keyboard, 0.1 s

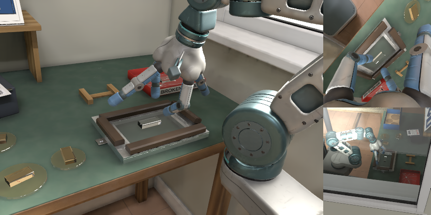R 26 299 589, -25 95 19, -50 -30 81, 37, tips 0 -28 158, 124 0 138, 0 28 157, -124 0 139. Camera 1203, 4 47 88, 100 -8 0

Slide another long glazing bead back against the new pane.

> d5 f9 s8 k2 l2 x1
